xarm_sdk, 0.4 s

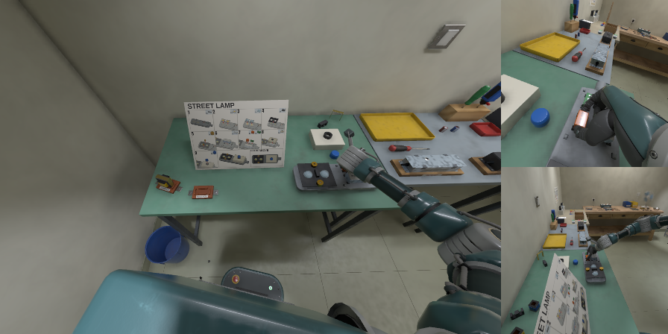R 628 -328 910, 41 8 -91, 23 -97 1, 17, tips 16 24 124, 17 66 125, 6 45 63, -10 42 56, -22 42 51. Base. Camera 124 10 1513, 56 12 -82, 20 -98 0
arm.set_servo_cartesian([628.4, -327.9, 910.3, 179.1, -24.4, 13.5])
arm.set_gripper_position(150)
arm.move_thumb(16.0, 23.6, 124.0)
arm.move_index(17.3, 66.3, 125.4)
arm.move_middle(6.5, 44.8, 62.8)
arm.move_ring(-9.8, 42.3, 56.2)
arm.move_little(-21.9, 41.7, 51.1)
base.move(0.0, 0.0, 0.0)

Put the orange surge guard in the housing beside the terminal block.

arm.set_servo_cartesian([627.3, -327.4, 897.0, 179.0, -24.2, 13.5])
arm.set_gripper_position(11)
arm.move_thumb(20.5, 63.7, 106.6)
arm.move_index(22.6, 27.8, 106.3)
arm.move_ring(-9.9, 42.5, 56.1)
arm.move_little(-22.0, 41.7, 50.5)
base.move(0.1, 0.0, 0.0)
